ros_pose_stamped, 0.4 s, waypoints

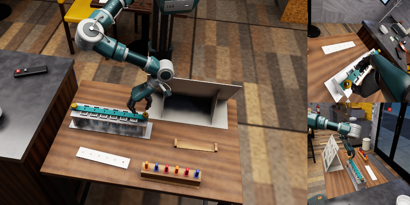R 429 -207 164, 0 0 -100, 7 -100 0, 42, tips 14 18 124, 24 76 125, 6 75 126, -10 40 66, -21 39 60. Base. Camera 1197 -329 1099, -64 15 -75, 19 98 4
pose: {position: {x: 0.4293, y: -0.2066, z: 0.1640}, orientation: {x: -0.999, y: -0.037, z: 0.001, w: 0.000}}
gripper: {position: 0.0420}
thumb: {thumb_x: 0.0144, thumb_y: 0.0183, thumb_z: 0.1241}
index: {index_x: 0.0236, index_y: 0.0756, index_z: 0.1254}
middle: {middle_x: 0.0064, middle_y: 0.0750, middle_z: 0.1256}
ring: {ring_x: -0.0098, ring_y: 0.0399, ring_z: 0.0658}
little: {little_x: -0.0214, little_y: 0.0388, little_z: 0.0597}
base: {forward: 0.0000, left: 0.0000, turn_left: 0.000}

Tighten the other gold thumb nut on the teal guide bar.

pose: {position: {x: 0.4373, y: -0.1855, z: 0.1546}, orientation: {x: -0.998, y: -0.063, z: 0.001, w: 0.000}}
thumb: {thumb_x: 0.0143, thumb_y: 0.0179, thumb_z: 0.1248}
index: {index_x: 0.0236, index_y: 0.0756, index_z: 0.1253}
middle: {middle_x: 0.0064, middle_y: 0.0749, middle_z: 0.1257}
ring: {ring_x: -0.0098, ring_y: 0.0399, ring_z: 0.0657}
little: {little_x: -0.0212, little_y: 0.0388, little_z: 0.0598}
base: {forward: 0.0001, left: 0.0000, turn_left: 0.000}
